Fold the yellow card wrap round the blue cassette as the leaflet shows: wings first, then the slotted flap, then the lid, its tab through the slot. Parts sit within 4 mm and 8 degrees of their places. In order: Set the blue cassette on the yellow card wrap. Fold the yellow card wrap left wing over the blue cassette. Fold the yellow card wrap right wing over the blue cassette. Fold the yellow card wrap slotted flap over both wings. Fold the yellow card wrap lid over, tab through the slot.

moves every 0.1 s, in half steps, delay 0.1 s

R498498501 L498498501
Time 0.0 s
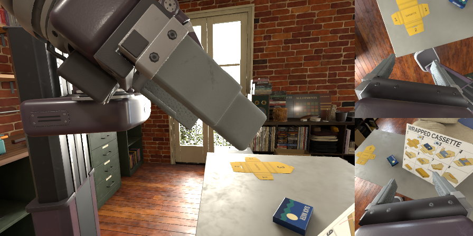C509 R507508293573566515526493404094e461406312 L538524463513596477440489421094e491412463

B497504500
B488514500
B479525500
B474532500
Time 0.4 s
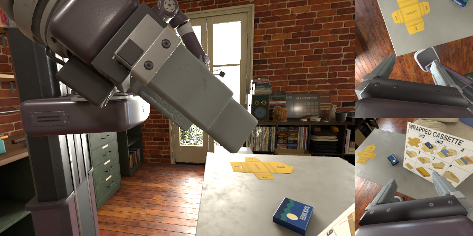C509 R503508297573567516526494404094e455406318 L534524467512597477440489420094e486412468

B475532500
B481524500
L508502494 B491511500
B498503498
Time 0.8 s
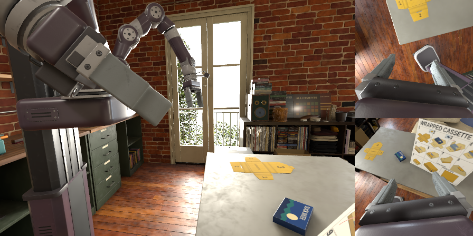C509 R490506310574566515526492404094e447406326 L522523480514596476440488421094e477412477

B500504493
B499508489
B497513484
B496517480
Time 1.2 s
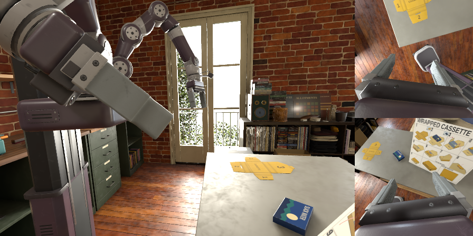C509 R489508307573567513523494403094e443406329 L526524476512597477438489422094e478412479

B495521475
B495525470
B495528466
B494532462
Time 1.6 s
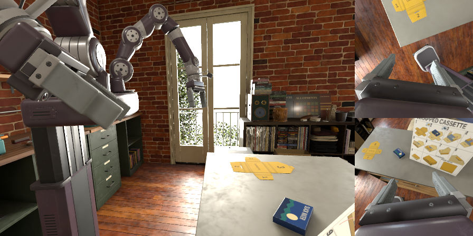C509 R475508313575566506514493401094e432406338 L527523478510596475431489428094e481412484

B493535458
B493539453
B493541450
B492544446
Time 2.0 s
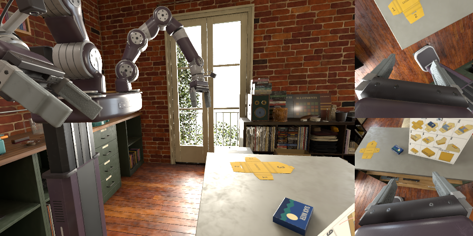C509 R456507323575566496500493400094e418406354 L531523480506596474422489438094e486412492

B491548443
B491551439
B491554435
B491556433
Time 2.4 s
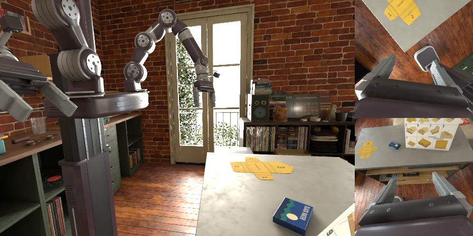C509 R434508340573566482482493402094e402406377 L536523480502596473412489454094e494412500

B490559430
B490560428
B490563424
B490565422
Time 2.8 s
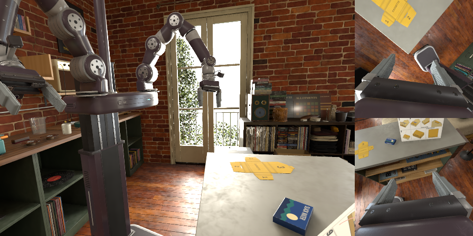C509 R412508366567566467461493408094e388406409 L542523480496596474404489474094e505412509

B490566420
B490567419
B489569418
B489571415
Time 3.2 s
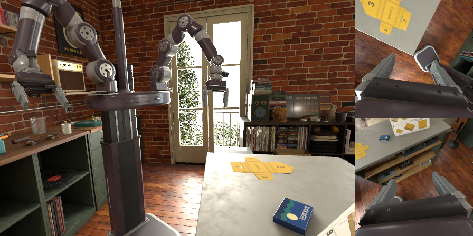C509 R395508399557566451440493420094e383406447 L549523478489596476401489499094e520412515

B490571414
B490572414
B489571415
B489573413
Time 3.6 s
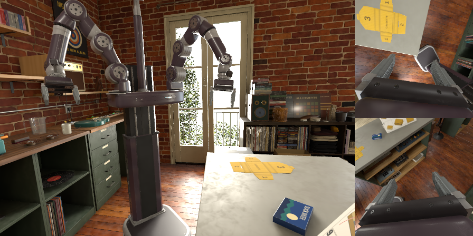C509 R386507438542566438421493439094e387406487 L555523474483596479404489524094e537412517

B489573413
B489572414
B489571415
B490571414
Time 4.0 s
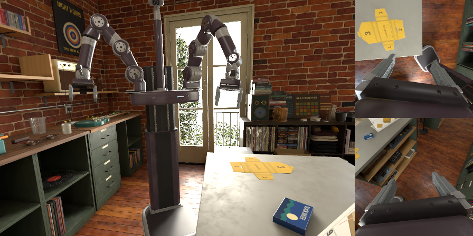C509 R388508479525566429408493462094e401406526 L561523469479596484414489549094e555412515

B490569417
B489569417
B490567420
B490566421
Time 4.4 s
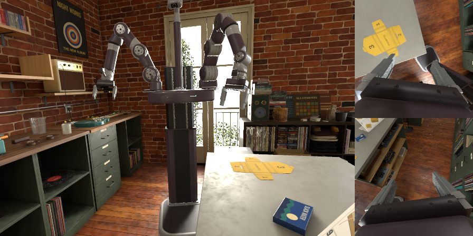C509 R399507515506566425401493486094e424406557 L564523462475596490428489569094e570412508

B490564422
B490562425
B490562427
B491558431
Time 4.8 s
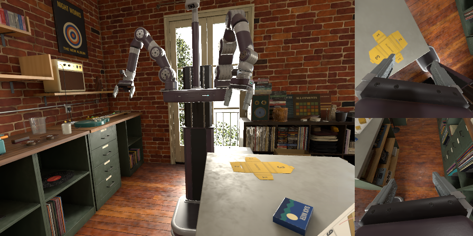C509 R417507545489566426401493509094e451406580 L566523456474596496446489583094e582412499

B491556432
B491554435
B491551439
B491548442
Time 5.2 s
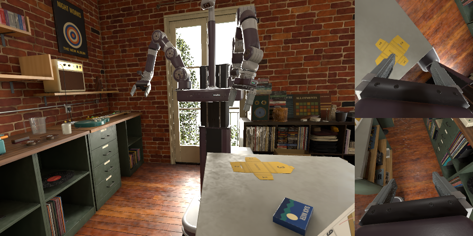C509 R438507566474566430404493528094e478406595 L566524450473596501464489592094e590412490

B492544446
B493541451
B493539454
B493535458
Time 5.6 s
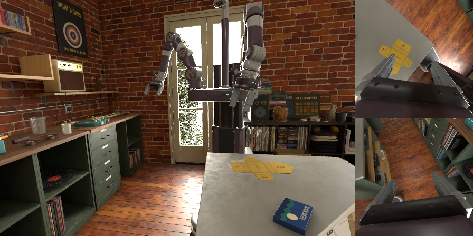C509 R457507580464566434410493543094e501406602 L566524445474596505478489597094e596412481

B494531462
B495528466
B495524471
B496520475
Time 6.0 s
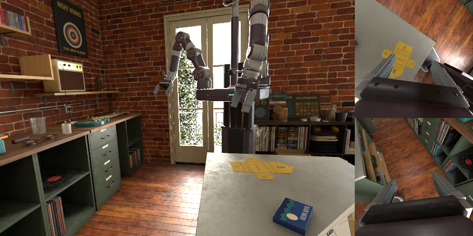C509 R471507588457566439415493552094e517406605 L565524442474596508489489599094e598412475

B496517480
B497513484
B498509489
B499505494
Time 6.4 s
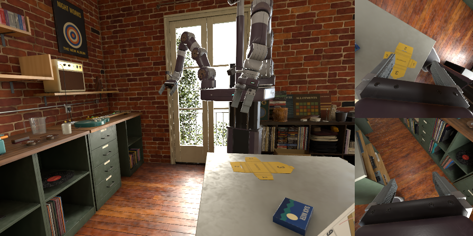C509 R478507591454566441418493556094e525406606 L564524441475596510494489599094e599412472

hold
hold
hold
hold
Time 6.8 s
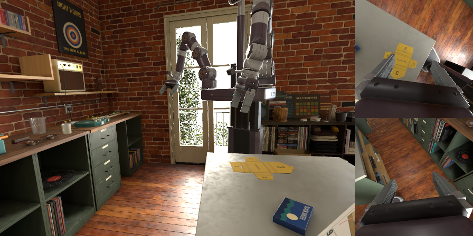C509 R478508591454566441418493557094e525406606 L564524441475596510494489599094e600412472

hold
R507508489516482492497 L507514474498494507500
R508518478534458482500 L511530444496484514500
R508526462544436481494 L512546412494476521500
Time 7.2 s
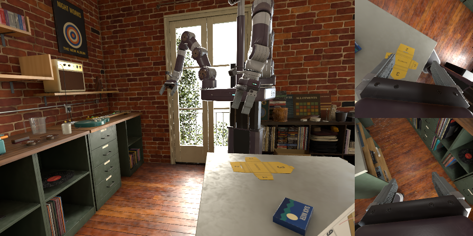C509 R479510589468576444410493542091e524405601 L565527436470595507489490599094e601415467

R507530455545420486488 L514558386492470525500
R505532454546412493500 L520564374488466526500
R504532458545410501494 L521564373483466527500
R502532462545410510500 L524562373481464527500
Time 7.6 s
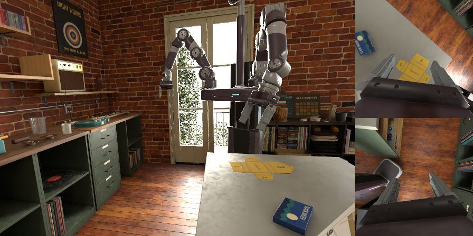C509 R479517580503594465403495477073e515406589 L568541410453588491468492594094e606431452

R498528463538410515494 L525562374481464527500
R497526459526410515500 L527560373479464525500
R496528454513412510494 L527560373478464524500
R494528455508412509500 L525556380477464519500
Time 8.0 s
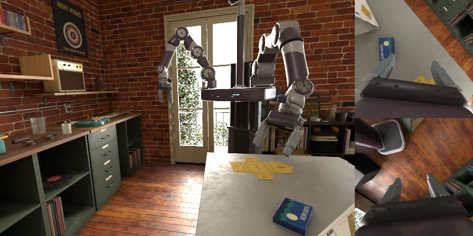C509 R478524571508599490441497420061e510408577 L573555383444576467446496584094e612454442

R492528457505412509494 L522548393479468518500
R494528455503410503500 L519536416480474514500
R496528454500410497494 L515524443486480509500
R497528456501412492500 L510510471491488505500
